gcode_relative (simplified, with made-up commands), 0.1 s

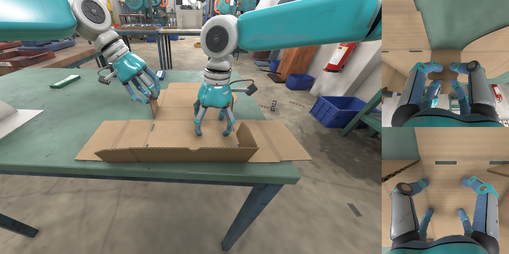R 476 -58 15, -1 1 -100, -71 71 1, 82, tips 0 -48 123, 49 0 123, 0 48 124, -46 0 123. L 548 117 65, 0 -49 -87, 72 61 -34, 21, tips 0 19 121, 15 0 120, 0 -15 120, -16 0 120. Base. Head 0 40. Camera 159 1 269, 77 0 -64, 0 -100 0

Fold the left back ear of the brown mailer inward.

T1 G91 G1 X0.0 Y0.0 Z0.0 A0.0 B0.0 C0.0 S80.7
T1 M100 (index) -1.3 0.0 -0.2
T1 M100 (middle) 0.0 -1.0 -0.3
T2 G91 G1 X0.1 Y-13.0 Z-2.2 A2.6 B0.2 C-0.1 S41.4
T2 M100 (index) 2.5 0.0 0.6
